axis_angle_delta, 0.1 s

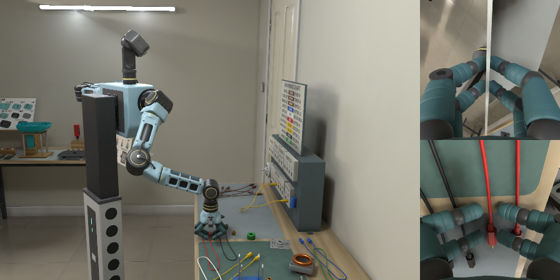R 152 -496 -3, 4 6 -100, -81 58 0, 14, tips 19 -15 109, 19 15 109, -19 15 109, -19 -15 109. L 246 519 360, -25 0 -97, 97 0 -25, 0, tips 19 4 129, 19 -8 129, -19 -9 130, -19 3 130. Base. Camera -703 -1627 713, 59 78 -21, 80 -60 1

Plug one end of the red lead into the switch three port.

right position: 0.0 0.0 -0.4; gripper: 1.4; thumb: 0.0 0.0 0.0; index: 0.0 0.1 0.0; middle: 0.0 0.0 0.0; ring: 0.0 0.0 0.0
left position: 0.0 0.0 0.1; rotation: 0.99 0.15 0.01 0.2; thumb: 0.0 -1.7 -1.0; index: 0.0 3.4 -2.9; middle: 0.1 3.8 -3.2; ring: 0.1 -3.2 -2.5
base: 0.0 0.0 0.0
